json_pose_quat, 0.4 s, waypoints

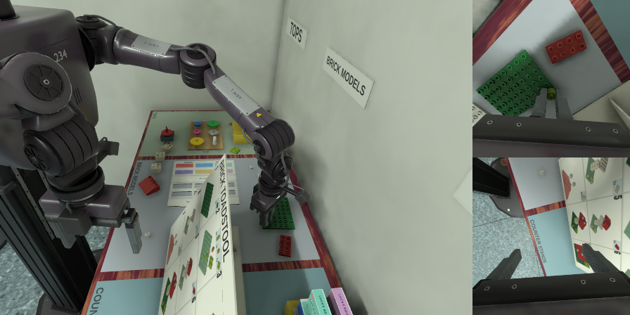R 331 -215 227, 0 0 -100, 99 13 0, 110. L 606 76 31, 0 0 -100, -48 -88 0, 14. Base. Camera 603 -465 642, -14 79 -59, 98 20 4
{"right": {"position": [0.331, -0.215, 0.227], "rotation": [0.002, -0.658, -0.753, -0.001], "gripper": 0.110}, "left": {"position": [0.606, 0.076, 0.031], "rotation": [0.001, 0.969, -0.247, -0.001], "gripper": 0.014}, "base": [0.000, 0.000, 0.000]}

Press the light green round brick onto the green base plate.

{"right": {"position": [0.331, -0.214, 0.227], "rotation": [0.004, -0.658, -0.753, -0.003]}, "left": {"position": [0.606, 0.076, 0.022], "rotation": [0.000, 0.969, -0.249, 0.002], "gripper": 0.000}}
